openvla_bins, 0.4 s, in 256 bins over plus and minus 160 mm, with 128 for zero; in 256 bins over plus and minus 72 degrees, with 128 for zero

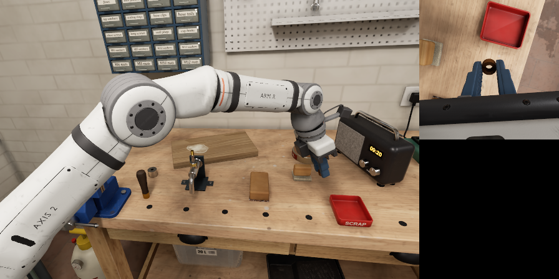R 302 81 667, 41 78 47, 18 44 -88, 20. Camera 550, -6 -88 -48

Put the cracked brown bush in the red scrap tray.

186 170 129 132 137 125 22
